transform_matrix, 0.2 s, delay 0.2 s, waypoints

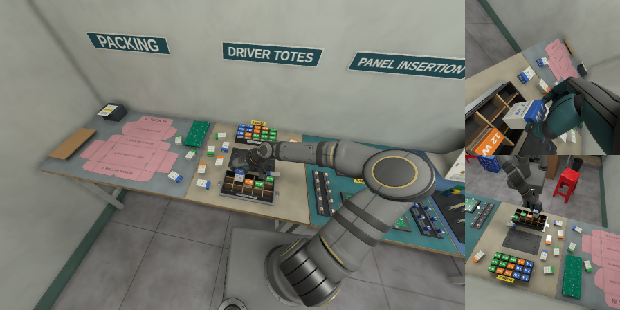R 410 182 144, 16 -2 -99, 9 100 -1, 22, tips 13 15 104, 12 62 105, 5 36 59. Base. Camera 15 167 752, 62 7 -78, 12 -99 0
matrix: -0.983 0.088 0.158 0.410 0.086 0.996 -0.020 0.182 -0.159 -0.006 -0.987 0.144; gripper: 0.022; thumb: 0.013 0.015 0.104; index: 0.012 0.062 0.105; middle: 0.005 0.036 0.059
base: 0.000 0.000 0.000

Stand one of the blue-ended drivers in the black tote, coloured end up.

matrix: -0.967 0.090 0.239 0.410 0.079 0.995 -0.054 0.184 -0.243 -0.034 -0.969 0.139; gripper: 0.007; thumb: 0.013 0.024 0.103; index: 0.013 0.053 0.104; middle: 0.005 0.036 0.057
